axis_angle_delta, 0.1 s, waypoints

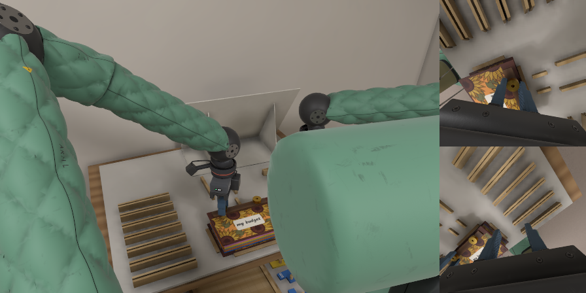R 588 -310 140, 0 0 -100, -49 -87 0, 50. L 621 -66 76, 0 0 -100, 83 -56 0, 25. Base. Camera -32 198 702, 80 -31 -52, -37 -93 -1

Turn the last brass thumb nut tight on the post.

right position: 0.0 0.0 0.0; rotation: 0.13 0.22 0.97 0.7
left position: 0.1 0.0 -0.1; rotation: 0.00 0.00 -1.00 49.8; gripper: 1.8
base: 0.0 0.0 0.0
